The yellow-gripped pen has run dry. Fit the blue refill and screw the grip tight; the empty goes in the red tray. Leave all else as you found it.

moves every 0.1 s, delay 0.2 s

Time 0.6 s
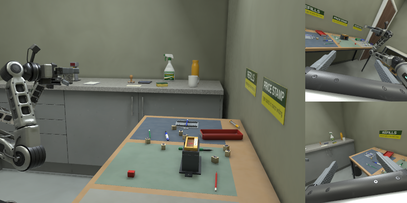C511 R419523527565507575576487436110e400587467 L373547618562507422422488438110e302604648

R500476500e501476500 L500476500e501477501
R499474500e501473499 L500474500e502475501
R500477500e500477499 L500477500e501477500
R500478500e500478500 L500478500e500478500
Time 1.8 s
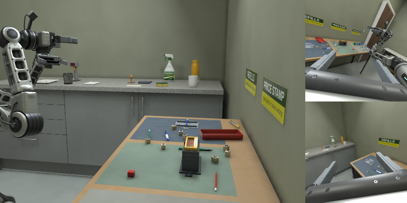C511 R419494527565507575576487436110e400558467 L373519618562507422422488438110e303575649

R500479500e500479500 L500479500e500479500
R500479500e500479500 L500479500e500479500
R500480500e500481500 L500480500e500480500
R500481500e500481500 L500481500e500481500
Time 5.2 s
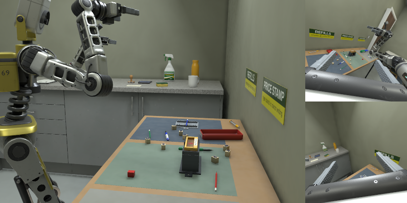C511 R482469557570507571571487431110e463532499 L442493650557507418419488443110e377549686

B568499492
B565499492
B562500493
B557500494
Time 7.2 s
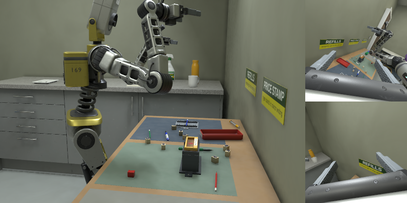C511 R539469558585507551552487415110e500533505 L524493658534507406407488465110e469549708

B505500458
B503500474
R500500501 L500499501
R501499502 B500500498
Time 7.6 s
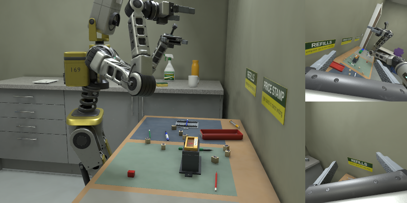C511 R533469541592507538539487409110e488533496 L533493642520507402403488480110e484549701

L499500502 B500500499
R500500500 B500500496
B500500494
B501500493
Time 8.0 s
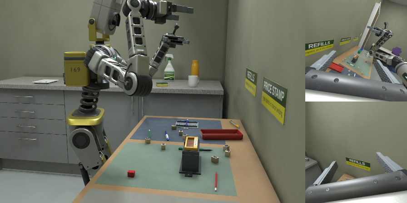C511 R533469540593507537538487408110e488532495 L534493642519507402403488481110e485549701

B501500492
B501500490
B501500489
B501500488
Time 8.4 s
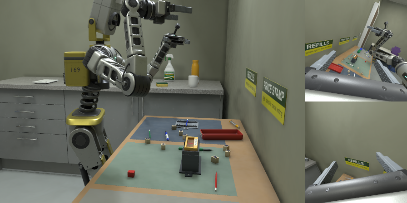C511 R532469538593507535535487407110e485532494 L535493639516507402402488483110e487549699

B502500487
B502500485
B502500484
B501500484
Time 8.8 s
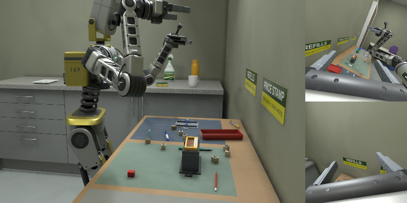C511 R529469534595507531532487406110e481532491 L537493635513507401402488487110e492549697

B501500484
B502500483
B502500482
B502500482
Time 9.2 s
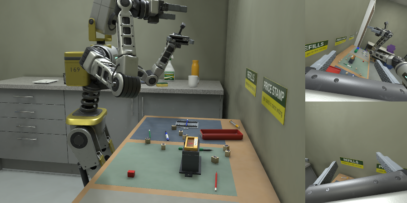C511 R526469529596507527527487405110e476532489 L539493630508507401401488491110e497549693

B502500483
B502500483
B502500482
B502500482
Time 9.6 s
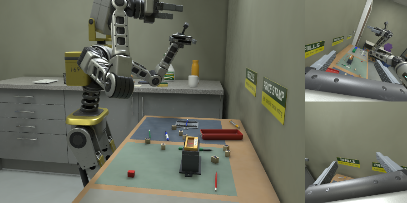C511 R523469524597507521522487403110e471532486 L541493624502507400401488497110e503549690

B502500483
B501500484
B501500485
B502500486
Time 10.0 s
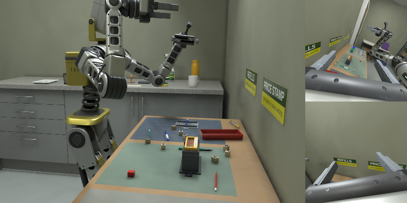C511 R520469519598507516517487402110e465532484 L542493617497507400401488502110e508549685

B502500486
B501500487
B501500488
B501500490
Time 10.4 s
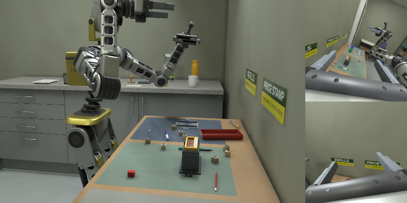C511 R517469515599507512513487402110e461532482 L544493612493507401401488506110e511549682

B501500491
B501500493
B501500494
B500500495
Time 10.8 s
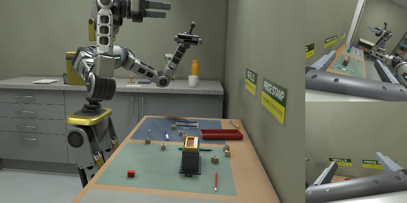C511 R514469512599507509510487401110e458532482 L544493609490507401401488509110e514549680

hold
B500500499
hold
hold
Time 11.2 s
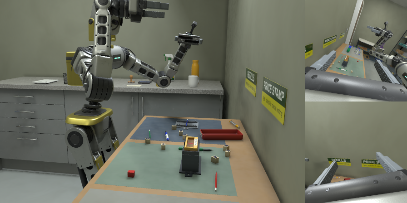C511 R513469511599507508509487401110e457532481 L544493607489507401401488510110e515549679

hold
hold
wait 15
B496500497
B484500490
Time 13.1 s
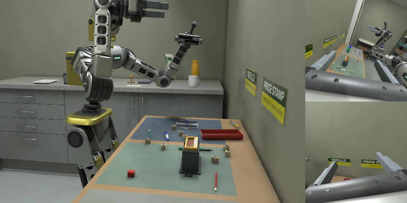C511 R513469511599507508509487401110e457532481 L544493607489507401401488510110e515549679

B469501480
L496498500 B455501471
B446501465
R498500500 B442502463
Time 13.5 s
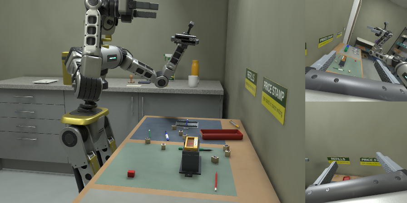C511 R497469509600507502503487401110e439532483 L533493604483507402402488516110e507549677

B444502464
B450502468
B460501474
B474501483
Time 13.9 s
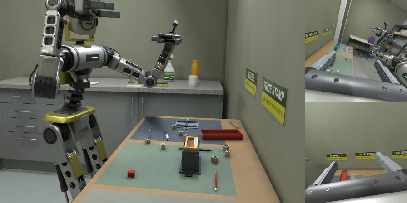C511 R462469509599507492493487401110e403533489 L509493600473507404404488526110e492549674

B491500492
R504501499 B505500490
B517499476
B526499458
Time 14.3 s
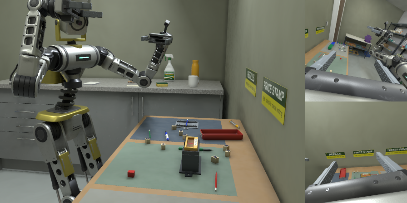C511 R453469509599507488489487401110e392533491 L503493598469507405405488530110e488549673

R499500498 B534498444
B538498436
L500500498 B539498434
L499500499 B536498437
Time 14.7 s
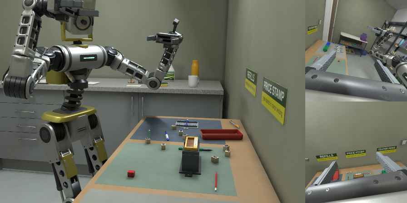C511 R447469494596507473474487404110e384532486 L510493574455507411411488544110e507549651

B531498446
B523499460
B513499477
R500499502 L500499503 B506500496
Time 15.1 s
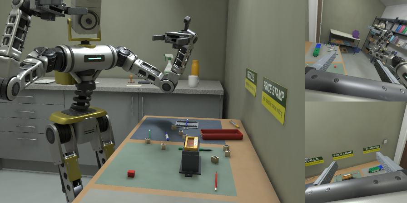C511 R439469479590507457458488410110e375532482 L514493547441507420420488558110e523549624

R500499502 L500499503 B508500516
B517501535
R504501499 B526501550
L503502499 B532502559
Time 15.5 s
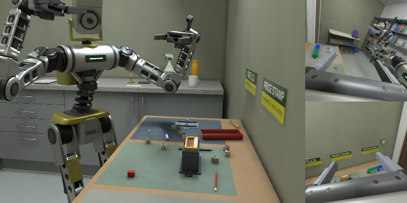C511 R446468478592507461462487409110e383532477 L518492549444507418417488555110e526549625

R502500500 L501500501 B533502562
B530501557
B524501546
B516501530
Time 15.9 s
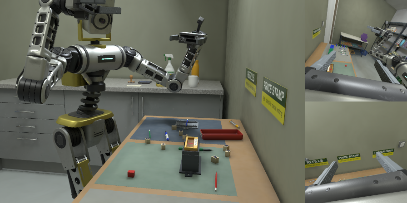C511 R479469477597507478479487403110e416532466 L538493560460507409409488540110e531549637

R497499501
R496499500 L498500499
hold
hold
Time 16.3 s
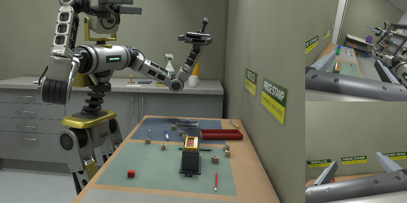C511 R488469478598507483484487402110e426532463 L543493564464507407407488535110e532549640

hold
hold
hold
R502503503501498501460 L502504502501500500468
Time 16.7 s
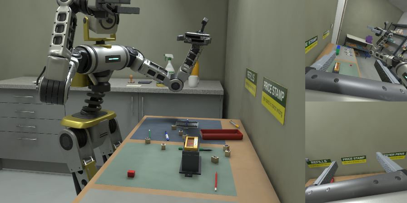C511 R488469478598507483484487402110e426532463 L542493564464507407407488535110e532549640

R505508507502496502460 L506509505502499499500
R510514512503493504460 L511516509504498498500
R514520518505490505460 L515522513506497497500
R518526523506487506462 L520528517508496497500
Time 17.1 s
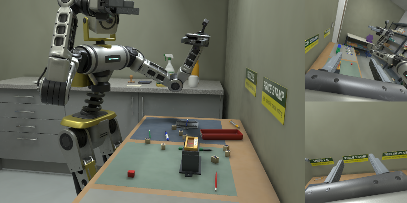C511 R491473482599512491492490401048e427534464 L545498566466512407406488532078e531550643

R520529526507485507500 L523533519509496497500
R520530527507485508500 L523534520509496496500
R519531527507485508500e515518511 L523535520509496496500
R519530527507484508500 L523535520510495496500
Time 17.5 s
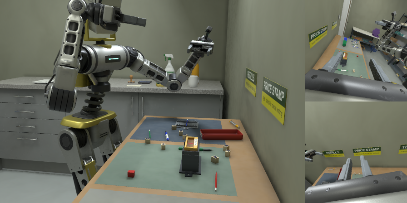C511 R498484492597521511511499401024e432541467 L554510574472524407404489526078e529551651

R519530526507484509500 L523534520510495496500
R518530526506485510500 L523534520510496497500
R518530526504485510500 L523534520509496497500
R518530526504484510500 L523534520509496496500e495500510
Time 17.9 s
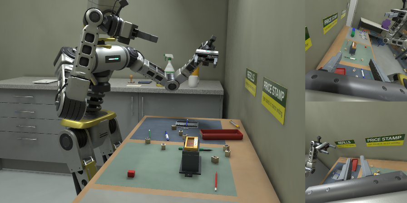C511 R506497503588531535533512406024e437548472 L563525583480538410402491518078e526551658

R518530526503484510500 L523534520510495496500e496500508
R517530526503485510500 L523534520510495497500
R517530526503485510500 L523534520510496498500
R517530525502485510500e519507514 L523534521510496498500
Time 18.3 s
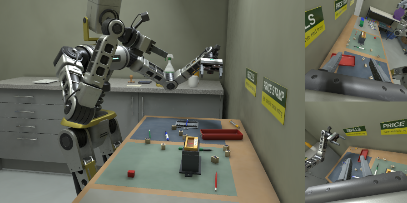C511 R513510515572541556551522417024e443552477 L573540592487551415401493511078e524551662

R516529525502484511500 L523534521510496498500
R516529525501484511500 L523534521510495498500
R516530524499485510500 L523533521510495498500
R516530524498485510500 L523533521510496498500
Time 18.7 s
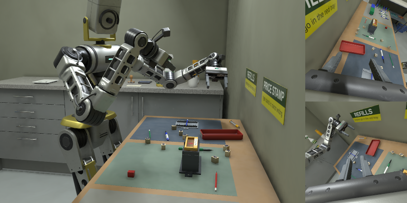C511 R520523526549550571565534432024e451554483 L583555601494563423400494504078e524549665

R516529523498485511500 L523533521510496498500
R516529523498485511500 L523533521510495498500
R515529523498485510500e521488510 L523533521510495498500
R514526520498487509500e520487510 L521529519509496498500
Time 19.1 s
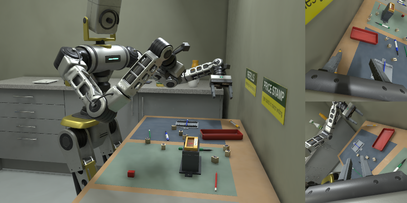C511 R527536537523558578573543447024e460552489 L592569611500574433400497497078e525547665

R512522516498489508500e519489512 L517525516507497498500
R508515512499492506500e514492510 L512518512505498498500
R505509508499495503500e508493504 L507511507504498499500
R502504503 L504505503
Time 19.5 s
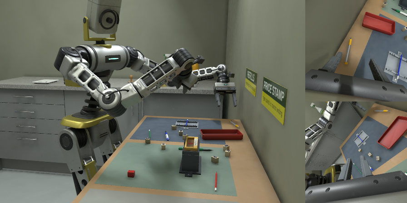C511 R532545544502561579575551458024e468547494 L600580618504581441400500492078e527546663

R501501500500500500500
L500500500
R500500500
L500500499500500500486
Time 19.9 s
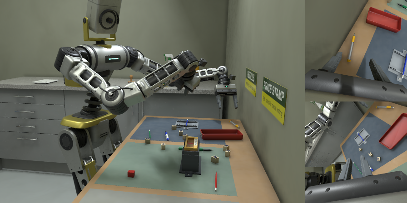C511 R532546545500562579576551460024e469546494 L601581619505582443400500491078e527546662

L500502498
L500507495
L501514491
L502519487
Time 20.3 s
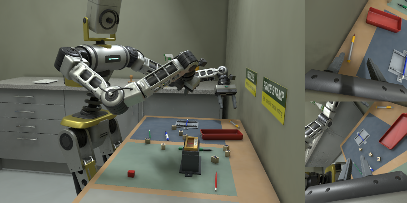C511 R532546545501562579576551459024e469546494 L601583618505582443400500491064e527546662

L502522484
L502524483500499500500
L502522485
L501519487
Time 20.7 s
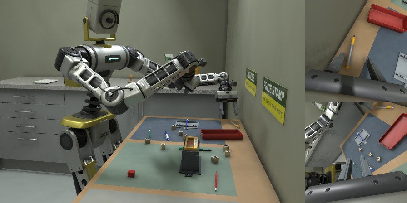C511 R532546545501562579576551459024e469546494 L602592611505582443400500490064e528549657

L501515490
L501511492
L501507494
L500505497
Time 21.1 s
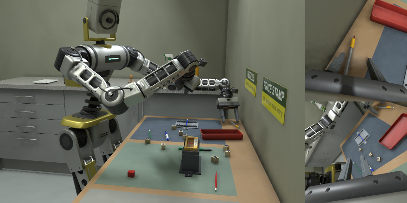C511 R532546545501562579576551459024e469546494 L602598607506582443400500490064e529550652

hold
hold
L500500500500500500460
L500500500500500500460
